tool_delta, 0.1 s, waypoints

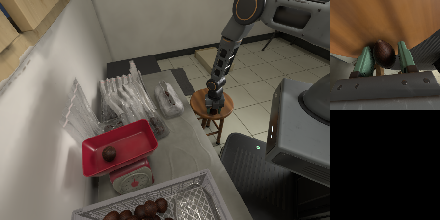R 244 646 572, 10 99 -10, 99 -11 -11, 48. Camera 1089, -4 74 68, 100 6 0

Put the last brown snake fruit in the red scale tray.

R500500500500500500497
